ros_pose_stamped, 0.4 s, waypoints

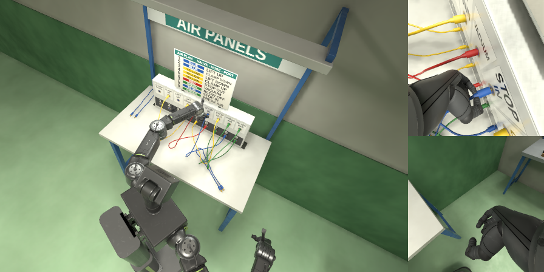R 392 -376 1052, 9 62 -78, 65 -63 -42, 14, tips 14 21 91, 14 58 91, 6 37 63, -8 34 56, -17 33 50. L 717 392 1007, 71 -41 -58, 26 -62 74, 0, tips 14 -31 89, 16 -46 91, 6 -37 56, -8 -34 50, -18 -33 45. Base. Camera -50 -299 2212, 43 39 -81, 76 -64 10
right_pose: {position: {x: 0.3920, y: -0.3761, z: 1.0515}, orientation: {x: -0.889, y: -0.316, z: -0.156, w: 0.292}}
right_gripper: {position: 0.0137}
right_thumb: {thumb_x: 0.0143, thumb_y: 0.0211, thumb_z: 0.0905}
right_index: {index_x: 0.0144, index_y: 0.0577, index_z: 0.0911}
right_middle: {middle_x: 0.0056, middle_y: 0.0370, middle_z: 0.0626}
right_ring: {ring_x: -0.0081, ring_y: 0.0338, ring_z: 0.0557}
right_little: {little_x: -0.0174, little_y: 0.0326, little_z: 0.0501}
left_pose: {position: {x: 0.7167, y: 0.3918, z: 1.0075}, orientation: {x: 0.845, y: 0.275, z: 0.307, w: 0.340}}
left_gripper: {position: 0.0000}
left_thumb: {thumb_x: 0.0137, thumb_y: -0.0305, thumb_z: 0.0893}
left_index: {index_x: 0.0158, index_y: -0.0460, index_z: 0.0910}
left_middle: {middle_x: 0.0055, middle_y: -0.0371, middle_z: 0.0565}
left_ring: {ring_x: -0.0085, ring_y: -0.0340, ring_z: 0.0503}
left_little: {little_x: -0.0178, little_y: -0.0334, little_z: 0.0453}
base: {forward: 0.0000, left: 0.0000, turn_left: 0.000}

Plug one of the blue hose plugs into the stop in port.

right_pose: {position: {x: 0.3938, y: -0.3753, z: 1.0509}, orientation: {x: -0.889, y: -0.316, z: -0.154, w: 0.292}}
right_gripper: {position: 0.0142}
right_thumb: {thumb_x: 0.0144, thumb_y: 0.0205, thumb_z: 0.0901}
right_index: {index_x: 0.0145, index_y: 0.0583, index_z: 0.0911}
right_middle: {middle_x: 0.0056, middle_y: 0.0371, middle_z: 0.0627}
right_ring: {ring_x: -0.0082, ring_y: 0.0339, ring_z: 0.0553}
right_little: {little_x: -0.0177, little_y: 0.0331, little_z: 0.0496}
left_pose: {position: {x: 0.7260, y: 0.3951, z: 1.0083}, orientation: {x: 0.845, y: 0.274, z: 0.308, w: 0.340}}
left_thumb: {thumb_x: 0.0168, thumb_y: -0.0473, thumb_z: 0.0800}
left_index: {index_x: 0.0197, index_y: -0.0289, index_z: 0.0801}
left_middle: {middle_x: 0.0056, middle_y: -0.0381, middle_z: 0.0531}
left_ring: {ring_x: -0.0085, ring_y: -0.0358, ring_z: 0.0469}
left_little: {little_x: -0.0181, little_y: -0.0352, little_z: 0.0424}
base: {forward: -0.0001, left: 0.0000, turn_left: 0.000}
